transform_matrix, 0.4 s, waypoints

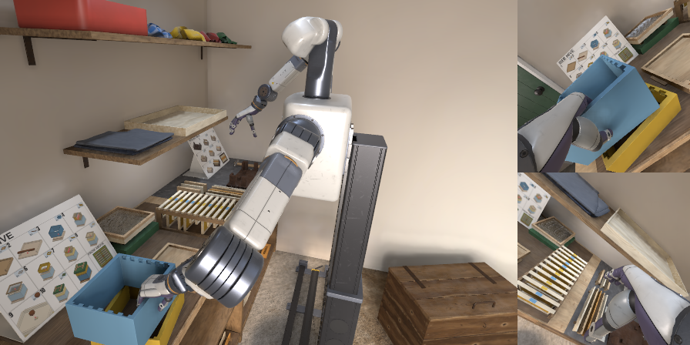R 413 -469 462, 0 0 -100, 100 0 0, 96, tips 15 -12 123, 21 106 124, 4 106 125, -13 107 122, -28 104 102. L 408 318 142, 18 -2 -98, -98 8 -19, 6, tips 16 -35 124, 22 -57 126, 4 -56 125, -12 -55 121, -28 -55 109. Base. Camera -25 930 835, 23 -90 -36, -96 -26 5
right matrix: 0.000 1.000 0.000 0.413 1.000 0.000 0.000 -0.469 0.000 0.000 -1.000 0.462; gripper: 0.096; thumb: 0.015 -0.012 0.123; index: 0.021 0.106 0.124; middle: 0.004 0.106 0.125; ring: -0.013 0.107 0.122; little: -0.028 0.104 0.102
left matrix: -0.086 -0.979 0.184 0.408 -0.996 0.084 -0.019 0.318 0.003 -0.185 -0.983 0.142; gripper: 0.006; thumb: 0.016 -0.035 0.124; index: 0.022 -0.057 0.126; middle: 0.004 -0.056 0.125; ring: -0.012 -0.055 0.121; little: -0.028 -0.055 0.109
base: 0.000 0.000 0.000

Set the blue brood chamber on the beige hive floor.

right matrix: 0.000 1.000 0.001 0.412 1.000 0.000 0.000 -0.469 0.000 0.001 -1.000 0.462
left matrix: -0.082 -0.979 0.188 0.409 -0.997 0.080 -0.017 0.318 0.002 -0.189 -0.982 0.168; gripper: 0.000; thumb: 0.018 -0.061 0.113; index: 0.020 -0.042 0.120; middle: 0.004 -0.049 0.122; ring: -0.012 -0.052 0.120; little: -0.027 -0.052 0.109
